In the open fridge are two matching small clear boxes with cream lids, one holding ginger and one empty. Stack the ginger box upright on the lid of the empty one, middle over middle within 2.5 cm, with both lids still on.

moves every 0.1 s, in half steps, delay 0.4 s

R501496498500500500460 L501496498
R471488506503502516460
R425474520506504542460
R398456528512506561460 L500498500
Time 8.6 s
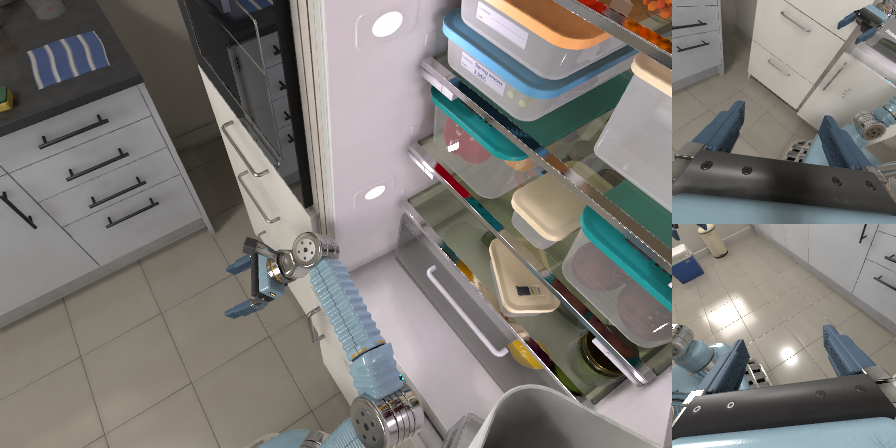C556 R436719351417555489488502599094e516705287 L333718275549543575587482453094e371706189

R400438527518506568460
R421420521523508564460
R444410514525510557472
R465402510525516551500
R482394509526520545500
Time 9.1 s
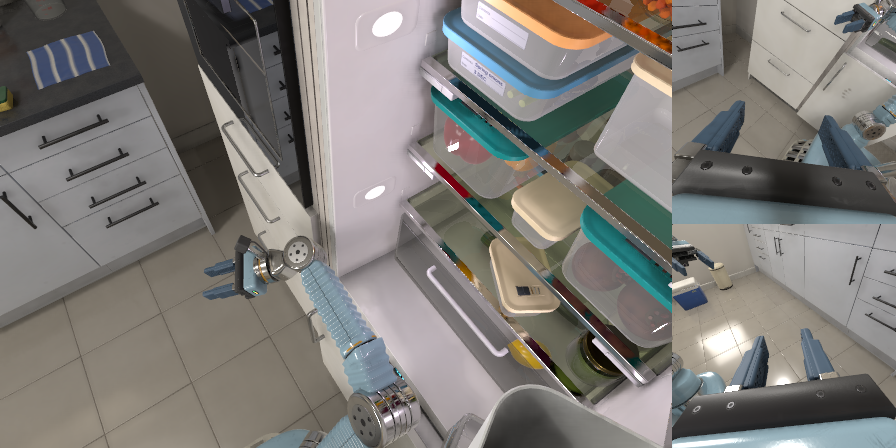C556 R421713355405530493490494599035e515705289 L333718275550543575587482453094e371706189

R496388509526528538500
R507384510523536535500
R513380509519544530500
R514378506513552523500
R514376498513552517500
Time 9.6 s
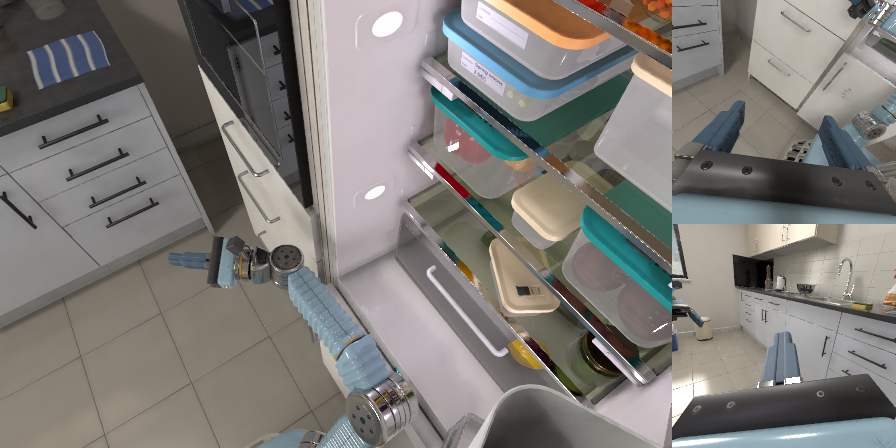C556 R410694358400491504506474596000e514705290 L333718275550543575587482453094e371706189

R513378486514546511500
R511384482515538508500
R512392484519532509500
R516400489521528508500
R524400495524528510500
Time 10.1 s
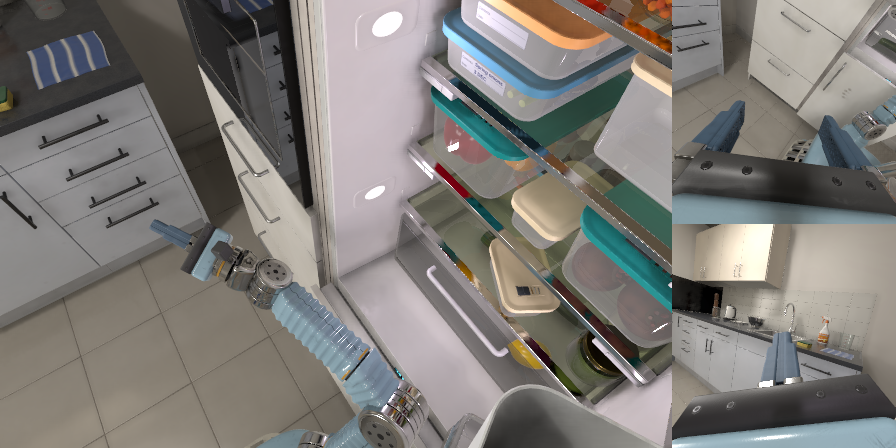C556 R412662360414466538549465580000e519707287 L333718275550543575587482453094e371706189

R535398498524530510500
R551398502521532508500
R566400499518534503500
R586404496510538499500
R603414495503544495500e479494471
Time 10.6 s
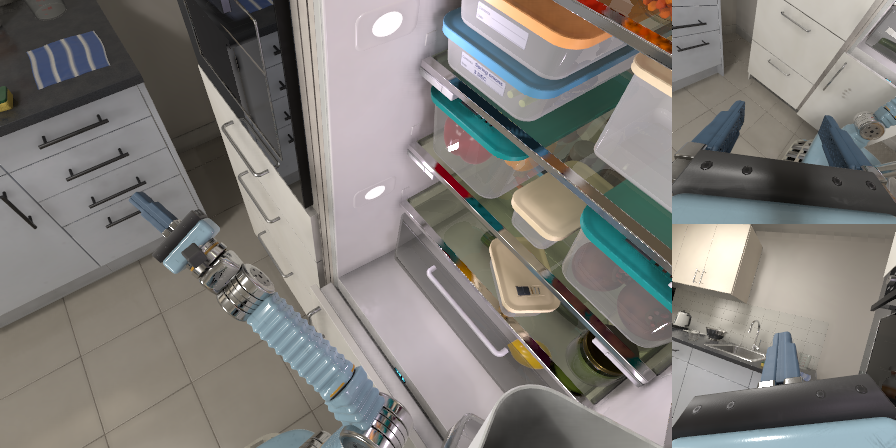C556 R416637357429453552570457557000e511703280 L333718275550543575587482453094e371706189

R616428491490550493500e478494469
R623448493480556495500e472494469
R624472489471558500500e463494465
R626492488468558505500e456494465
R629506485470558513500
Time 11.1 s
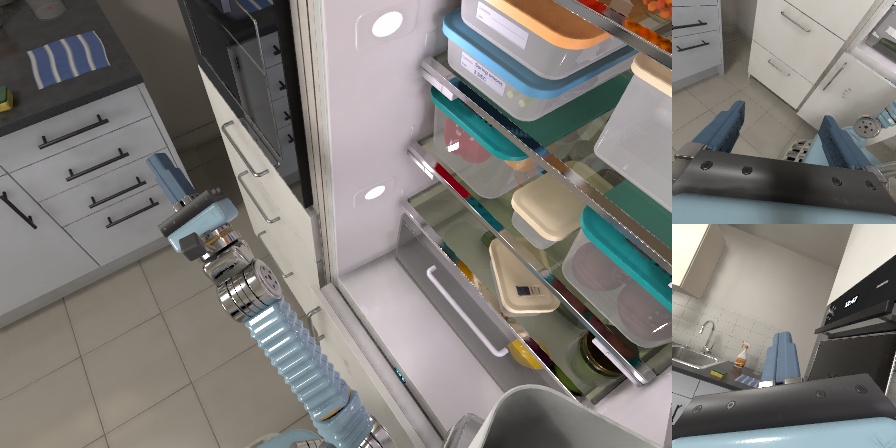C556 R434615357448448568583452528000e503700273 L333718275550543575587482453094e371706189

R631516485474560518500
R632522480481564522500
R631528478490566522500
R628532475495566520500
R624538474501564518500e436506460
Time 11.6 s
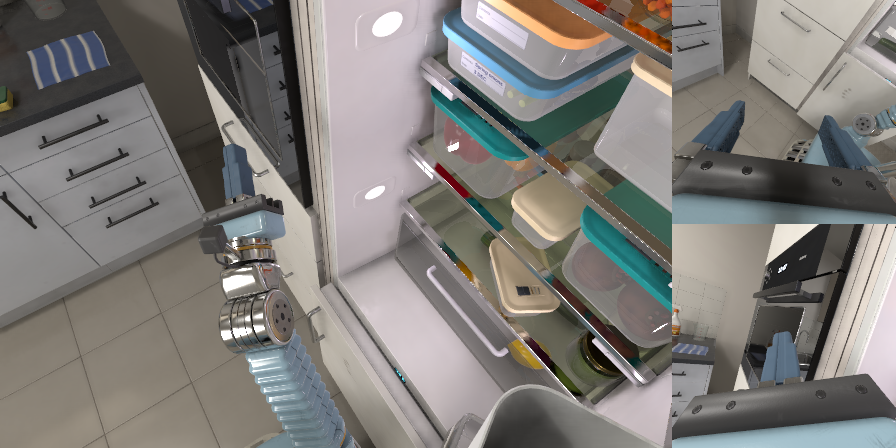C556 R465611355488467594591458497000e495698265 L333718275550543575587482453094e371706189

R621544473503562516500e434508465
R618550470502558514500e436508473
R623556466500554515500e447508482
R625562464497550518500e457506490
R628568459495544520500e473504493
